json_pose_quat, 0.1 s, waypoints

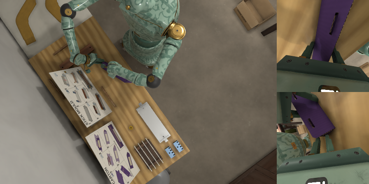R 483 -76 41, -45 48 -76, 73 -29 -62, 18. L 478 56 12, 0 -1 -100, -99 -10 0, 55. Base. Camera 559 317 1528, -5 -3 -100, -62 78 1
{"right": {"position": [0.483, -0.076, 0.041], "rotation": [0.342, -0.801, -0.487, 0.071], "gripper": 0.018}, "left": {"position": [0.478, 0.056, 0.012], "rotation": [0.003, 0.743, -0.670, 0.005], "gripper": 0.055}, "base": [0.000, 0.000, 0.000]}

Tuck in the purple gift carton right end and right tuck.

{"right": {"position": [0.483, -0.081, 0.042], "rotation": [0.343, -0.797, -0.492, 0.071], "gripper": 0.019}, "left": {"position": [0.479, 0.055, 0.012], "rotation": [0.002, 0.743, -0.670, 0.006], "gripper": 0.040}}
